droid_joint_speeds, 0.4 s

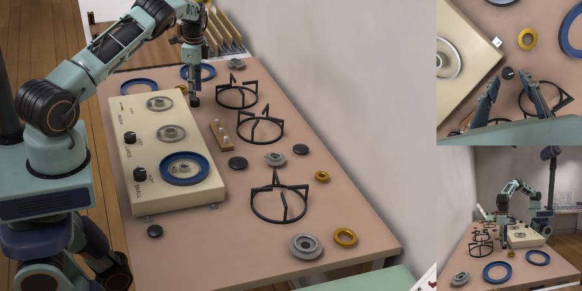R joints -33 68 33 55 -34 65 -87, 478 489 60, 0 0 -100, 50 87 1, 52. Torso joints 398. Base. Camera 125 -1054 966, 22 78 -59, 96 -27 0

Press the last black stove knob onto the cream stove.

[-0.01, 0.08, -0.03, 0.01, -0.02, -0.09, 0.01, 0.62, 0.000, 0.000, 0.000, 0.000]
